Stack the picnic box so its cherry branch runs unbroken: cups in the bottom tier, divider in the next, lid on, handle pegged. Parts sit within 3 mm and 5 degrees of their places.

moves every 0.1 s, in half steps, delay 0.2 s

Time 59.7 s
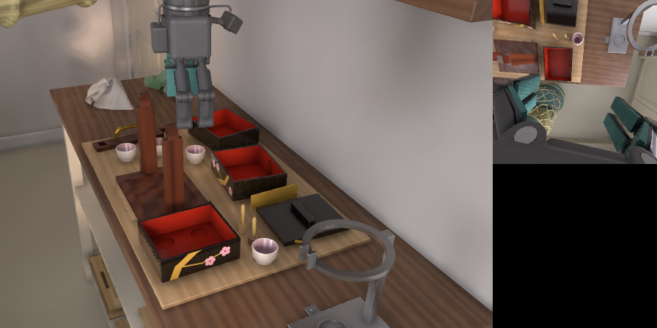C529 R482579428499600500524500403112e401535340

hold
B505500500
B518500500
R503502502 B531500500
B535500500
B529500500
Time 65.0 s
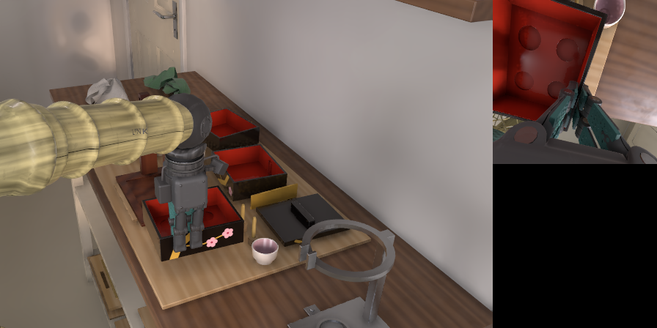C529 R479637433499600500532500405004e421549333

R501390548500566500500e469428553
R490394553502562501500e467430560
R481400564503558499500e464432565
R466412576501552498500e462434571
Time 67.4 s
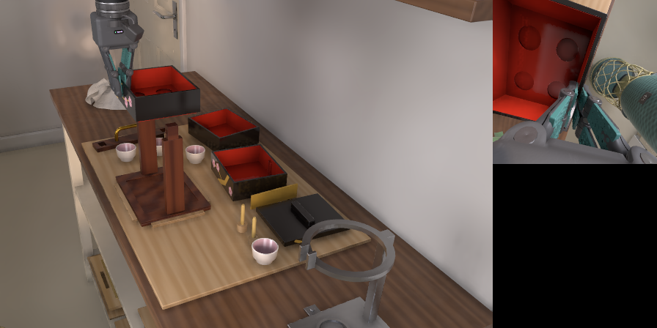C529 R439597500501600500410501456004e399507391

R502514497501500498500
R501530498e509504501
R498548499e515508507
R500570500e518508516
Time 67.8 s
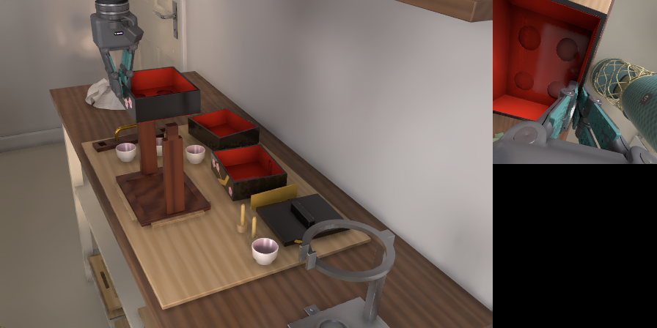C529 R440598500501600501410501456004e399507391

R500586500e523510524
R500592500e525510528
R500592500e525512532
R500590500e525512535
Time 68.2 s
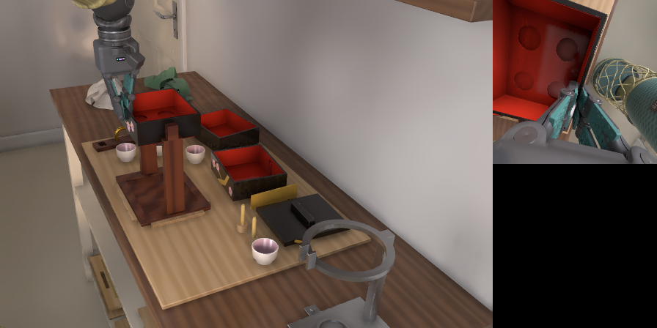C529 R440613500501600501410501456004e403509394

R500590500e526514538
R500590500e526514540
R500584500e523514543
R500562500e516512534
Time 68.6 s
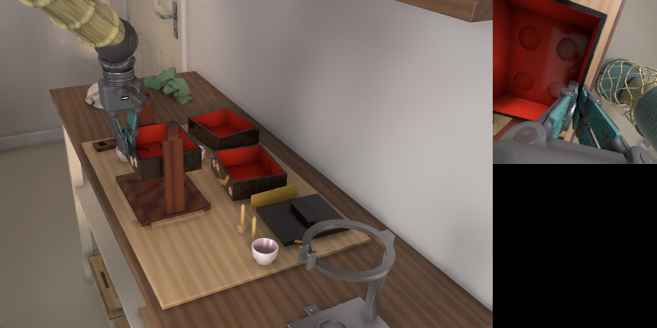C529 R440633500501600501410501455004e410512402

R500538500e509508523
R498518499
R500506500
hold
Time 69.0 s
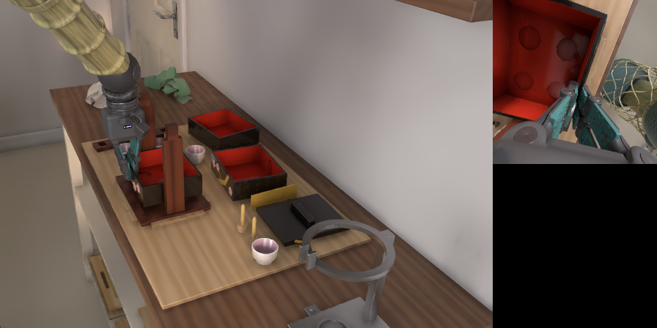C529 R440648500501600501410501455004e414515409

hold
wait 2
R497504501
R496512500
R497514501
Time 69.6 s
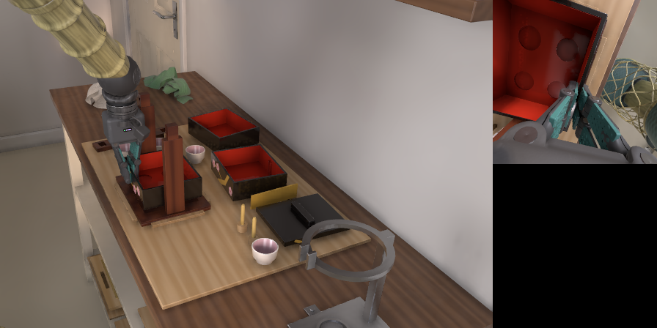C529 R440649500501600501410501456004e414515409

R499510502
R500506500
hold
R500500500
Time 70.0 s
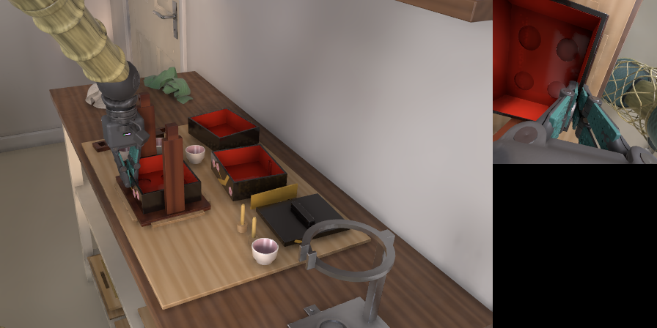C529 R439651500501600501410501456004e415515411

hold
hold
R499500502500500500516
hold
hold
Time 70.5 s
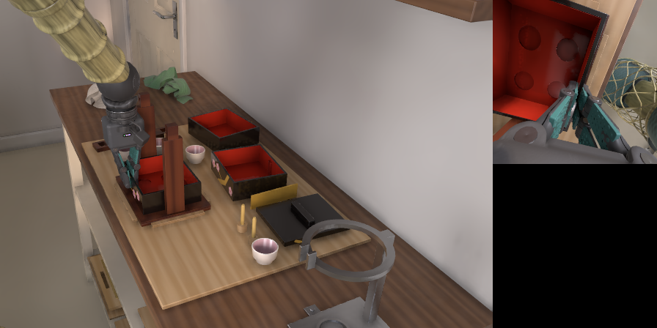C529 R439652500501600501410501456008e415515412

R500500500
R500492500
R500476500e494496484
R500460500e490494475
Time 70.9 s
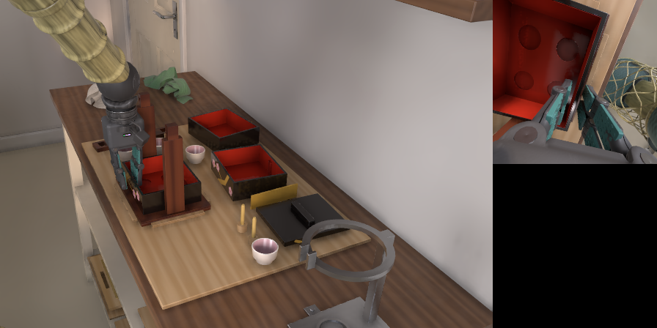C529 R439652500501600501410501456022e415515412

R500450500e487490473
R513444506498498499500e490492479
R534442514494496498500e497498493
R537454516494496498500e513508494
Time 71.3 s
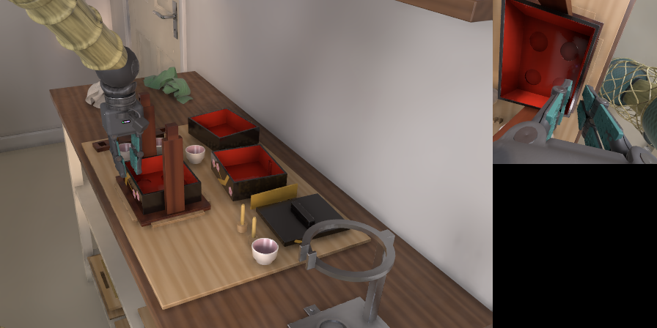C529 R440641500502600501411502455022e412513406

R520478510e532520483
Re543528473
Re547532471
Re547534471
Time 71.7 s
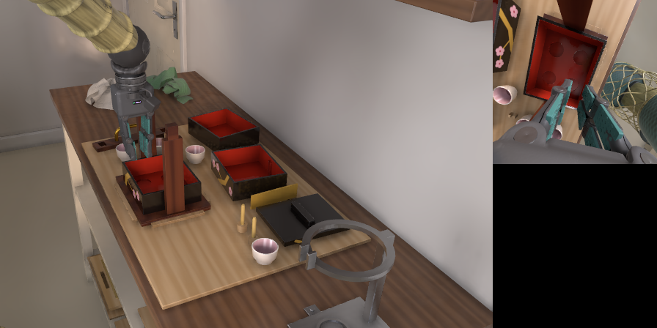C529 R445635503502600498412501453022e415515404

Re546538472
R521490511497496498500e540534490
R560474529492490495500e529522525
R586466547488486493500e521514556
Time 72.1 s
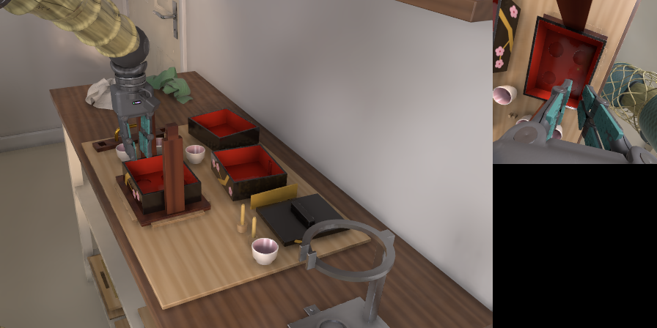C529 R447634503503600497412501452022e427525398

R590472557485484490500e517514577
R576484563481480488500e510514596
R553500569479476484500e499512610
R528520579476472478500e485508625
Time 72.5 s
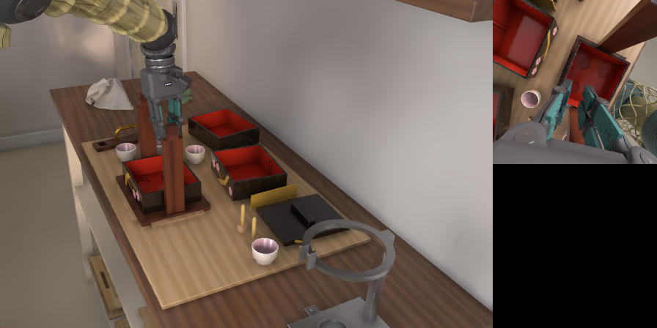C529 R464628513509599489417501444022e431527408

R506538587472466473500e469508642
R494546581473464471500e461508636
R487546570477468473500e466514609
R488534549485476479500e482518574
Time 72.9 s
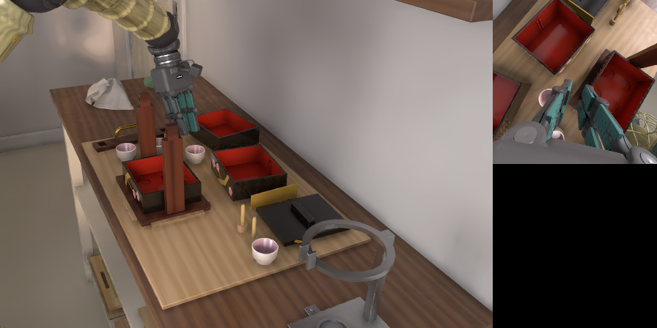C529 R469633530528593474432500427022e429530434

R492522528491486487500e490512541
R494512513497492493500
R496504507
hold
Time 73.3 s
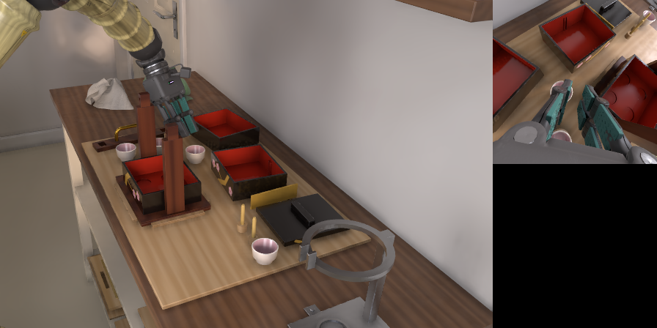C529 R467640539543585470444499417022e425533451

hold
hold
hold
R508516495498500499500
R515532491
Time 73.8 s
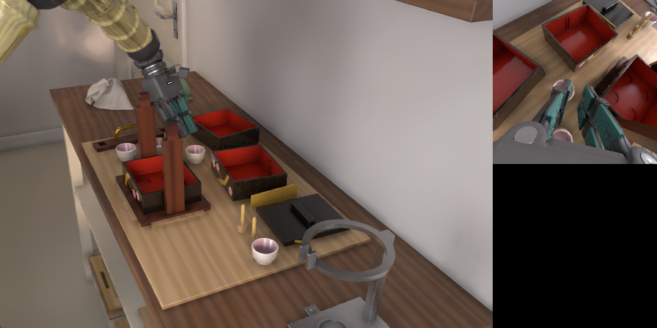C529 R467640539544585471445500417022e424533452

R519538488e518516502
R519534488e520516498
R516532489e515514498
R513526491500500500478
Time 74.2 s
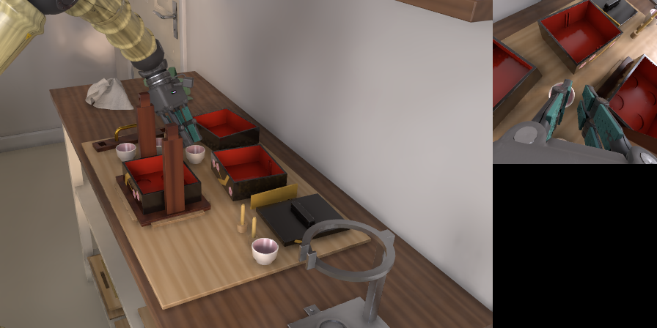C529 R471647537544584470445499417022e427536453

hold
R501502498
hold
hold
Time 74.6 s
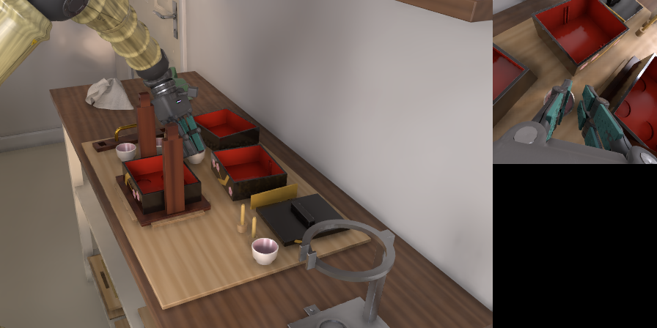C529 R472651536544584470445499417022e428538453

hold
R500500500
hold
R500498500
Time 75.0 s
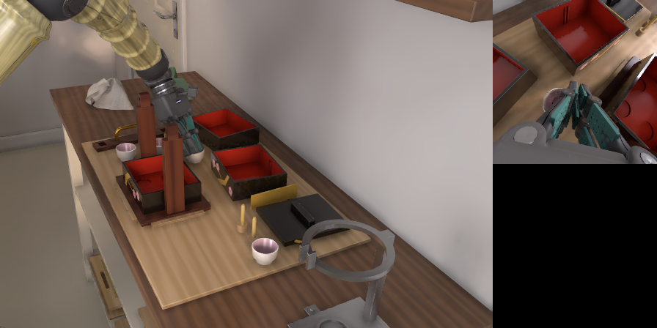C529 R472651536544584470445499417003e428538453

R500482500
R500462500500498500500
R500436493500490500500e492472464
R502416485500482500500e493464441
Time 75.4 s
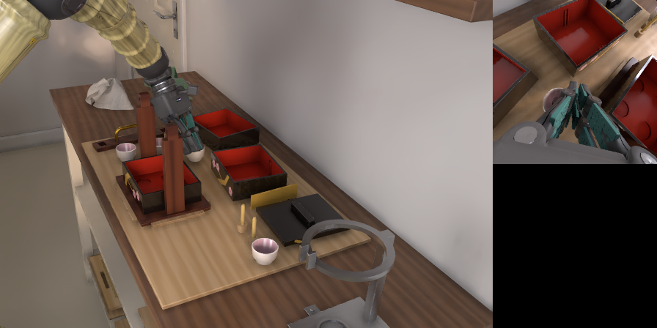C529 R472647536544585470445499416003e427536452

R504402474502472501500e489456420
R501400465502462501500e489456401
R495414452500454500500e494460383
R489440439499450502500e501472371
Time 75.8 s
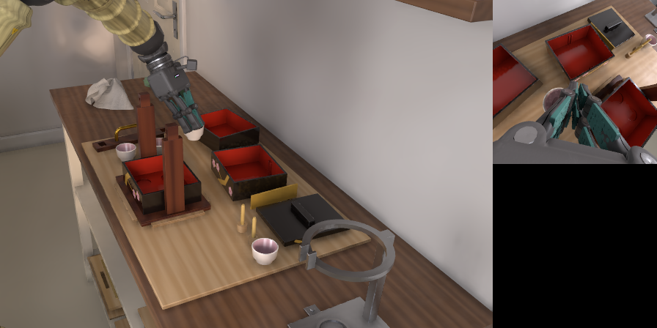C529 R473630532548585479460500408003e425529441

R488470429499446502500e513490359
R490498425501442503500
R488528433501442503500
R481548448499444502500e534534394
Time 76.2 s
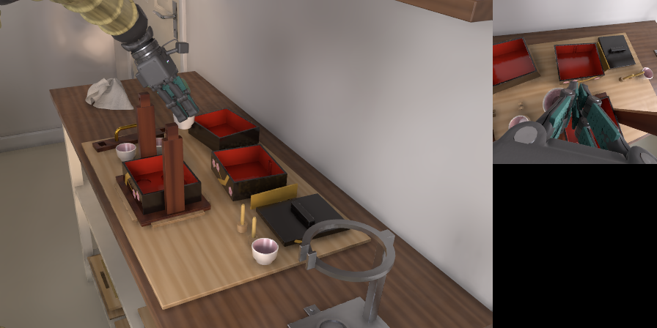C529 R470620516552585502504500400003e427524405

R477560469499454502500e536540428
R479562484499464502500e531536458
R484548495499478502500e522526481
R491528499499488502500
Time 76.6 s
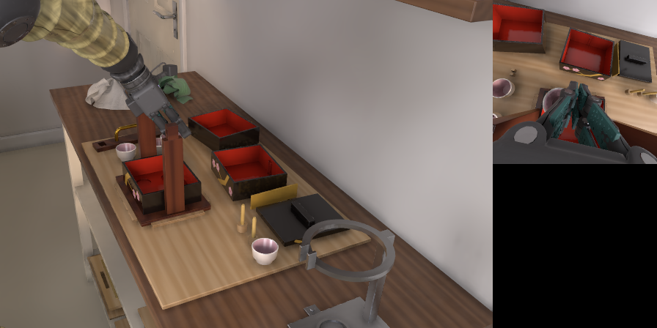C529 R466630508548586519536500407003e432529390

R496512500
R497504501500498500500
R499500502
hold
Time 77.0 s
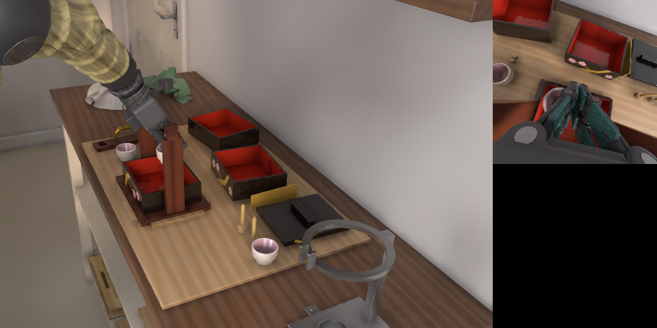C529 R465636508546586522544500410003e435533387

hold
hold
R500520500
R500540500501500498500
R500546500e515512517
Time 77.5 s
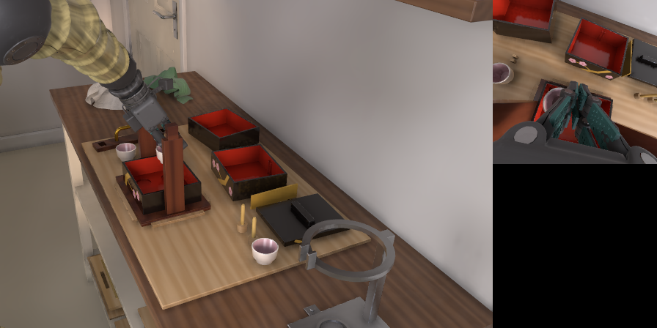C529 R465636508546586522544500410003e435533387

R500538500e516514515
R500528500e511510512
R500520500e508508510
R500512500e506506506
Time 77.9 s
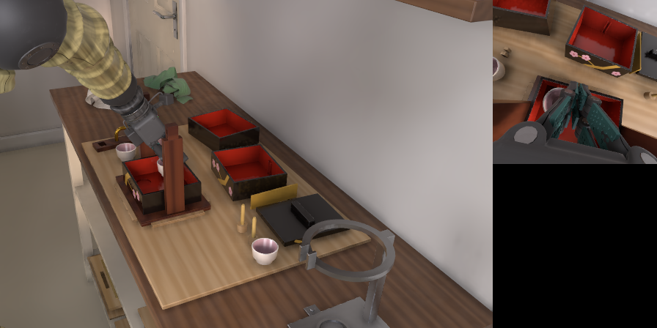C529 R465645508546586523544500410003e438535390

Re502502504
R498502499
hold
hold
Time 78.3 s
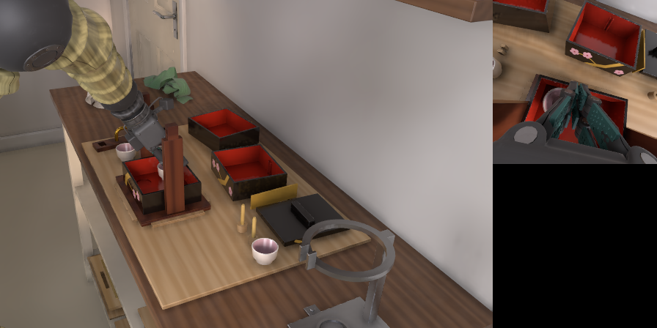C529 R465647508546586523544500410003e439536392

hold
R502500501498500499510
R502500501498500499508
hold
hold
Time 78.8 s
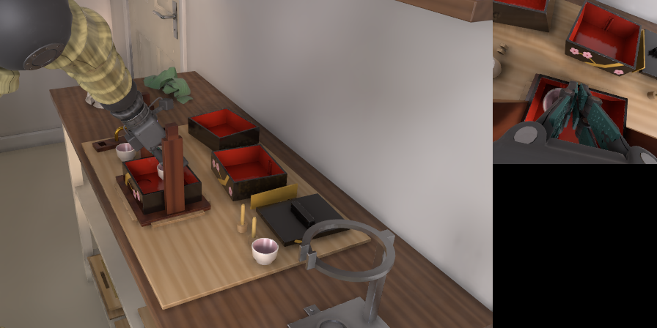C529 R465647508547585522544499410014e439536392

R499494502
R499476502
R502454504e488492481
R506436506499498502500
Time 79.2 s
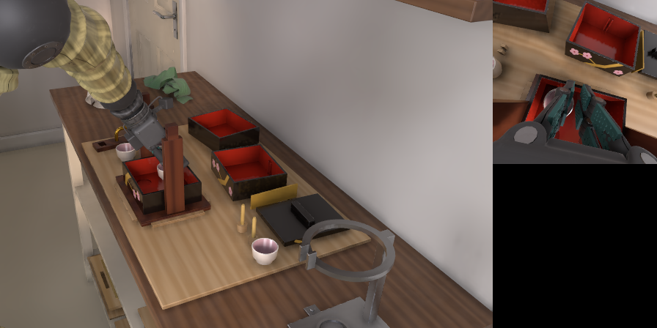C529 R465645508547586522544499410014e438535391

R513422517501498503503
R521410534499496502500e487486499
R520412558499496502504e494490525
R512434574500500500500e496490554
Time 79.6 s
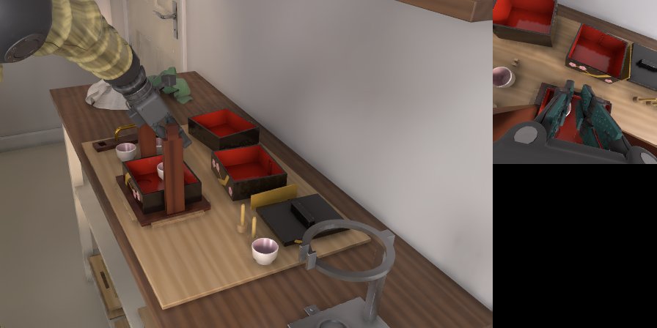C529 R468628512545586523546499411017e435532388

R495462589501504498500e492484583
R475486603503510495500e484480608
R458510604505514492500e473478620
R443532594505516489500e464480624
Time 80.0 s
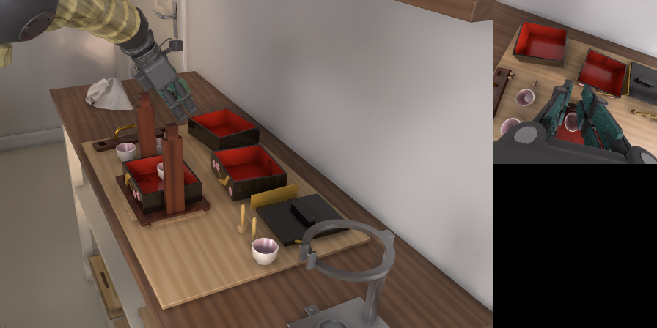C529 R468619528546586522544499410019e434530399

R433550576505518489500e456482621
R426566560505518489500e452486617
R428570549505518489500e451492611
R434566541505516489500
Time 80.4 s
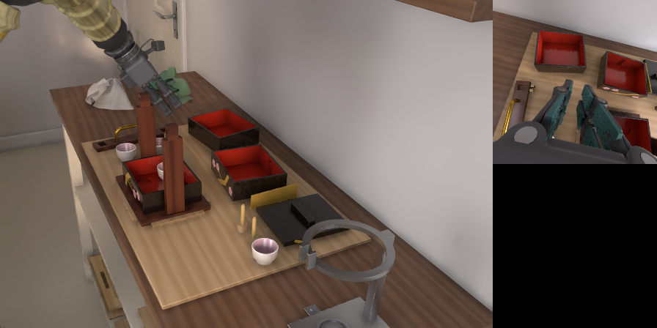C529 R454629548556581517531499405019e424525432

R447554528504512493500
R466534516502508497500
R484516506501504498500
R493506503
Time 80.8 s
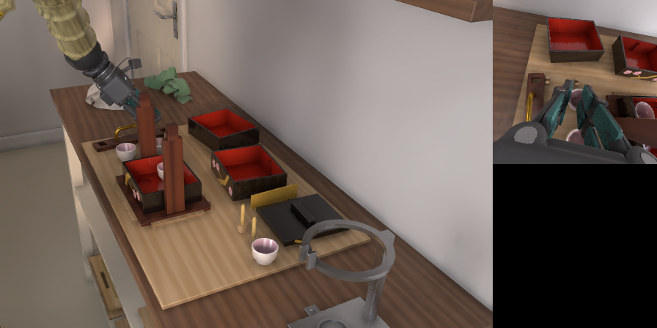C529 R443640554562577514522500402019e416525448

R497502501500500500500
hold
hold
hold
R511512502
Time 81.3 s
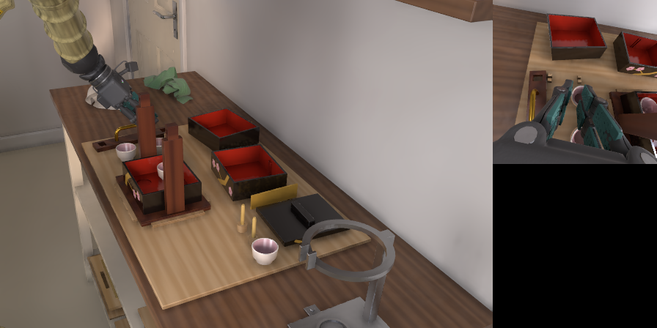C529 R442641555563577513521500402019e414525451

R521526504500502500500e516518512
R526534507e520522517
R526532507e518520516
R523526505e513516513
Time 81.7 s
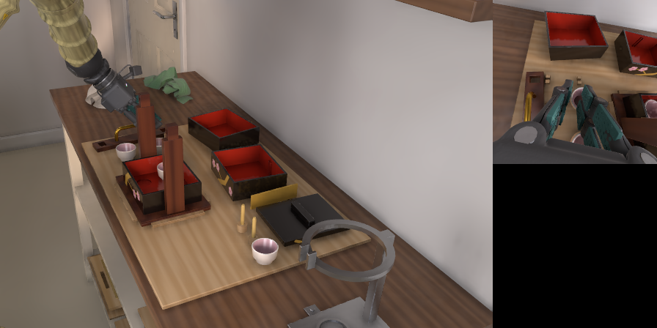C529 R445645556563577512520500402019e416527453

R517522503e511514509
R511512502
R504504500
hold
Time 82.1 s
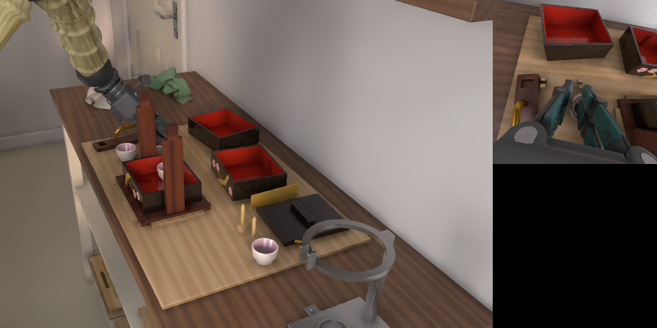C529 R449651557563577512520500402019e419531456

R498500499500500500481
hold
hold
R500498500
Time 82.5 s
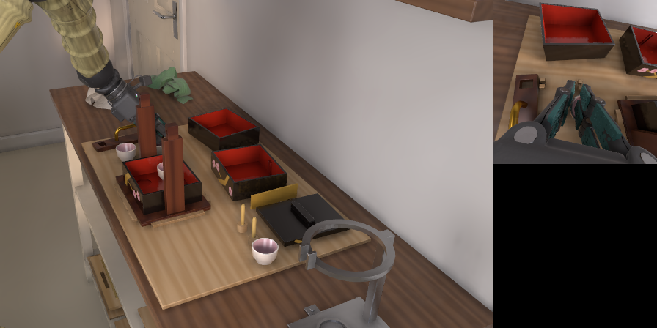C529 R449651557563577513520500402004e420531456

R500496500
R500482500
R502462497
R513438487500498500500e500478455
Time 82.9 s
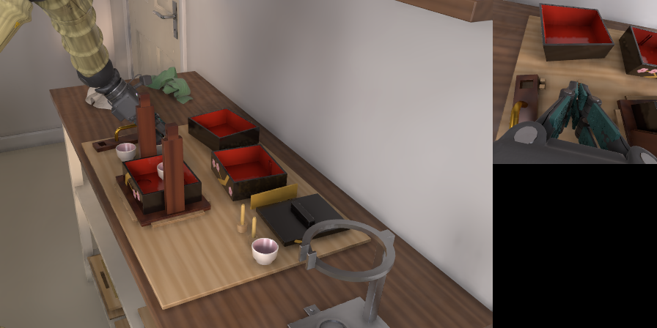C529 R449649557563577513520500402004e419531455

R528420475500494500500e506474431
R541412462500492500500e511472412
R546412453500490500500e513476404
R550420444499490502500e518482397
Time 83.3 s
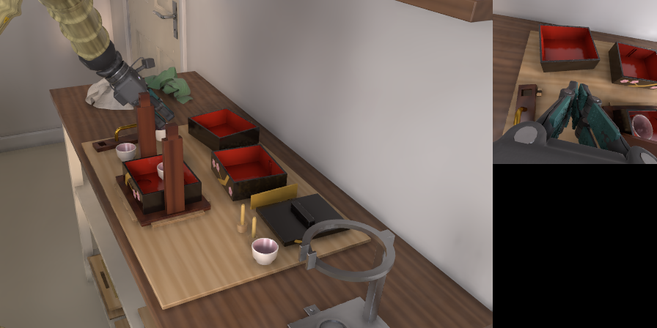C529 R455633552562577515523500403004e420525441

R554428433499490502500e517488390
R551442419500488500500e518492381
R544460407500486500500e518500379
R533486403499486502500e516506382
